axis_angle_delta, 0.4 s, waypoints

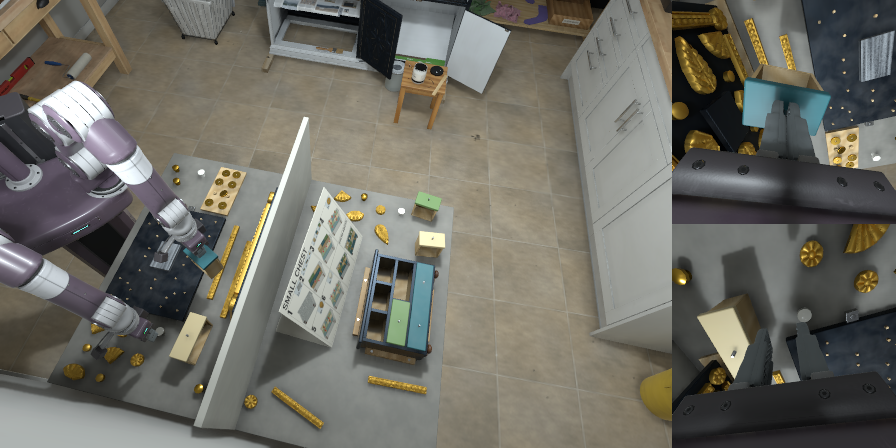R 428 72 155, 1 0 -100, -80 -61 -1, 30. L 329 306 263, 0 2 -100, -95 -30 0, 5. Base. Camera 916 359 1255, -40 29 -87, 55 84 3

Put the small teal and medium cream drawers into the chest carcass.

right position: 3.9 6.4 0.2; rotation: 0.01 0.01 -1.00 35.6
left position: 0.0 0.1 0.0; rotation: -0.82 0.41 0.40 0.1; gripper: 0.0
base: 0.0 0.0 0.0
